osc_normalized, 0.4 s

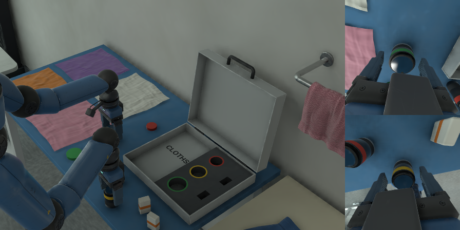R 455 22 52, 0 0 -100, 0 -100 0, 76. L 616 293 50, 0 0 -100, 0 -100 0, 82. Base. Camera -21 -964 1198, 47 64 -61, 81 -59 0

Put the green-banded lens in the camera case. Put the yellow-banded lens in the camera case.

[-0.001, 0.001, -0.002, 0.000, 0.000, 0.000, -0.45, 0.000, -0.002, -0.002, 0.000, 0.000, 0.000, -0.67, 0.000, 0.000, 0.000]
